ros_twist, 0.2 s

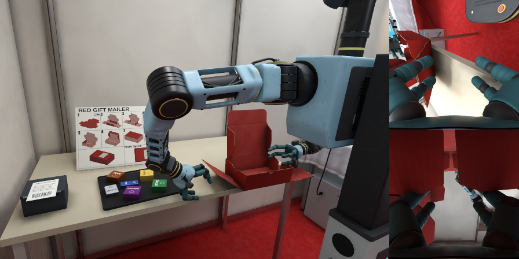R 333 -88 876, 1 99 -11, -100 1 2, 70, tips 19 -43 131, 19 43 131, -19 42 131, -19 -43 131. L 284 316 824, -2 -77 -64, 2 64 -77, 60, tips 19 38 120, 19 -38 120, -19 -38 120, -19 37 120. Base. Camera -376 666 1273, 87 -40 -28, -41 -91 4

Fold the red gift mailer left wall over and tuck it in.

right_twist: {linear: {x: 0.000, y: 0.000, z: 0.000}, angular: {x: 0.00, y: 0.00, z: 0.00}}
right_gripper: {position: 0.072}
right_thumb: {thumb_x: -0.002, thumb_y: 0.006, thumb_z: 0.003}
right_index: {index_x: 0.000, index_y: 0.000, index_z: 0.000}
right_middle: {middle_x: 0.000, middle_y: 0.000, middle_z: 0.000}
right_ring: {ring_x: 0.000, ring_y: 0.000, ring_z: 0.000}
left_twist: {linear: {x: 0.003, y: -0.018, z: -0.008}, angular: {x: 0.00, y: 0.00, z: 0.00}}
left_gripper: {position: 0.060}
left_thumb: {thumb_x: 0.000, thumb_y: 0.000, thumb_z: 0.000}
left_index: {index_x: 0.000, index_y: 0.000, index_z: 0.000}
left_middle: {middle_x: 0.000, middle_y: 0.000, middle_z: 0.000}
left_ring: {ring_x: 0.000, ring_y: 0.000, ring_z: 0.000}
cmd_vel: {linear: {x: 0.000, y: 0.000}, angular: {z: 0.00}}
